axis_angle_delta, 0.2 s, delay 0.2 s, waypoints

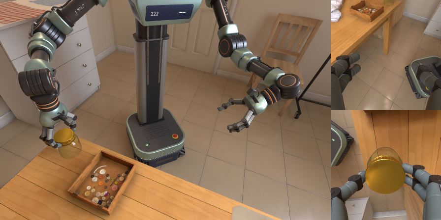R 418 -527 96, 0 0 -100, 66 -75 1, 58, tips 0 -40 145, 12 34 146, -12 36 146. L 585 58 152, -20 -78 -59, -96 27 -2, 92, tips 0 55 145, 12 -54 146, -12 -54 146. Camera 937 -386 639, -66 33 -68, 39 92 6

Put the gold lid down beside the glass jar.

right position: 0.0 0.0 0.0; rotation: 0.00 0.01 1.00 35.1; gripper: 4.4; thumb: 0.0 3.0 -0.7; index: 0.0 -2.4 -0.6; middle: 0.0 -2.4 -0.5
left position: 0.1 0.0 0.0; rotation: 0.07 0.74 0.67 0.2; gripper: 9.3; thumb: 0.0 0.1 0.0; index: 0.0 -0.1 0.0; middle: 0.0 -0.1 0.0
